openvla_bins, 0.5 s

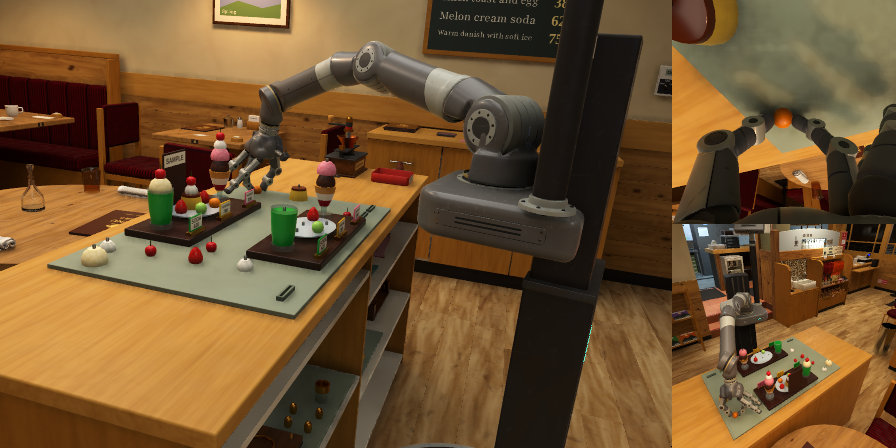R -243 -121 1755, -25 86 45, -73 14 -67, 23, tips 0 -25 176, 30 125 157, 0 21 178, -30 124 157. Base. Camera 444, 7 -96 -29

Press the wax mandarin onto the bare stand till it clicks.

128 128 128 128 128 128 5 128 144 121 128 118 136 128 105 116 128 117 136 128 128 128
